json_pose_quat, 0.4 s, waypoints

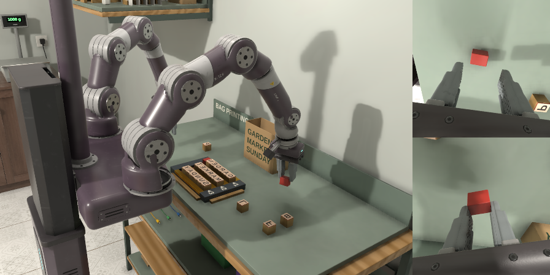R 538 -191 925, 19 5 -98, -37 93 -3, 28. L 387 380 895, 0 -2 -100, 100 -9 0, 52. Base. Camera -261 -966 1526, 49 78 -40, 85 -53 2
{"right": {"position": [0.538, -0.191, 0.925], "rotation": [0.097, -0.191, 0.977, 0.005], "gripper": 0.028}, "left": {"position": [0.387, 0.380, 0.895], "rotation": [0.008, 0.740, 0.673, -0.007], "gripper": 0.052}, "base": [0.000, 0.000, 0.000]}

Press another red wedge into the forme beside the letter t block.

{"right": {"position": [0.490, -0.079, 0.925], "rotation": [0.087, -0.401, 0.910, 0.054], "gripper": 0.019}, "left": {"position": [0.384, 0.391, 0.875], "rotation": [0.001, 0.742, 0.670, -0.003]}}
